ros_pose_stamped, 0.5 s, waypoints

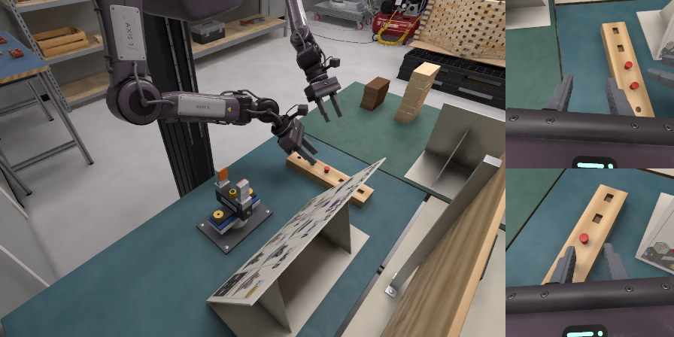R 433 8 905, 70 23 -68, 31 -95 0, 38. L 432 167 962, 66 -31 -69, -43 -90 0, 45. Base. Camera 620 -633 1455, -39 61 -68, 85 53 -2
right_pose: {position: {x: 0.4325, y: 0.0080, z: 0.9049}, orientation: {x: -0.905, y: -0.143, z: -0.396, w: 0.062}}
right_gripper: {position: 0.0383}
left_pose: {position: {x: 0.4324, y: 0.1668, z: 0.9622}, orientation: {x: 0.896, y: -0.202, z: 0.386, w: 0.086}}
left_gripper: {position: 0.0454}
base: {forward: 0.0000, left: 0.0000, turn_left: 0.000}

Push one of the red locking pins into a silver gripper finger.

right_pose: {position: {x: 0.4455, y: 0.0267, z: 0.8822}, orientation: {x: -0.905, y: -0.143, z: -0.396, w: 0.064}}
left_pose: {position: {x: 0.4570, y: 0.2345, z: 0.9372}, orientation: {x: 0.912, y: -0.095, z: 0.396, w: 0.042}}
base: {forward: -0.0001, left: 0.0002, turn_left: 0.000}
